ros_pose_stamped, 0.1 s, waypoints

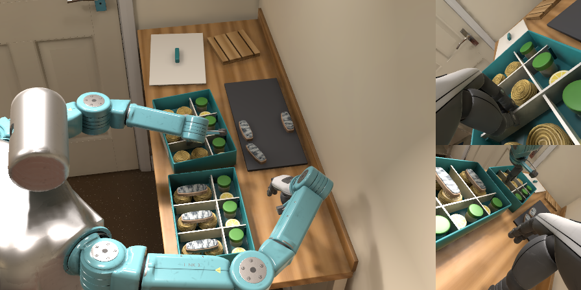R 584 -299 117, 0 0 -100, 36 93 0, 96, tips 15 -11 123, 21 105 124, 4 105 125. L 623 114 46, 8 13 -99, -39 -91 -16, 0, tips 14 -40 124, 21 -51 125, 3 -53 125. Base. Camera -252 -900 1386, 49 50 -71, 71 -70 0
right_pose: {position: {x: 0.5839, y: -0.2990, z: 0.1168}, orientation: {x: 0.185, y: 0.983, z: -0.001, w: 0.001}}
right_gripper: {position: 0.0960}
right_thumb: {thumb_x: 0.0149, thumb_y: -0.0114, thumb_z: 0.1232}
right_index: {index_x: 0.0211, index_y: 0.1051, index_z: 0.1244}
right_middle: {middle_x: 0.0043, middle_y: 0.1054, middle_z: 0.1254}
left_pose: {position: {x: 0.6233, y: 0.1140, z: 0.0457}, orientation: {x: -0.977, y: 0.201, z: -0.027, w: 0.074}}
left_gripper: {position: 0.0000}
left_thumb: {thumb_x: 0.0143, thumb_y: -0.0399, thumb_z: 0.1236}
left_index: {index_x: 0.0211, index_y: -0.0508, index_z: 0.1252}
left_middle: {middle_x: 0.0029, middle_y: -0.0531, middle_z: 0.1249}
base: {forward: 0.0000, left: 0.0000, turn_left: 0.000}

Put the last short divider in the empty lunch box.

right_pose: {position: {x: 0.5838, y: -0.2992, z: 0.1168}, orientation: {x: 0.185, y: 0.983, z: -0.001, w: 0.001}}
right_thumb: {thumb_x: 0.0148, thumb_y: -0.0109, thumb_z: 0.1238}
right_index: {index_x: 0.0210, index_y: 0.1056, index_z: 0.1246}
right_middle: {middle_x: 0.0043, middle_y: 0.1049, middle_z: 0.1255}
left_pose: {position: {x: 0.6232, y: 0.1126, z: 0.0437}, orientation: {x: -0.976, y: 0.202, z: -0.026, w: 0.078}}
left_gripper: {position: 0.0004}
left_thumb: {thumb_x: 0.0133, thumb_y: -0.0399, thumb_z: 0.1236}
left_index: {index_x: 0.0211, index_y: -0.0498, index_z: 0.1252}
left_middle: {middle_x: 0.0029, middle_y: -0.0521, middle_z: 0.1249}
base: {forward: -0.0003, left: -0.0004, turn_left: 0.000}
